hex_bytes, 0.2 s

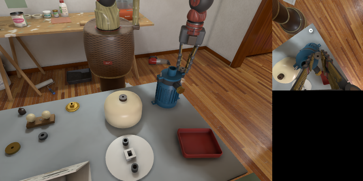R 233 379 631, 0 100 1, 98 0 -20, 25. Base. Camera 583, 2 64 76, 100 -3 0

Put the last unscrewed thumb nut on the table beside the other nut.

7FC8028008007F2241D5B800800800
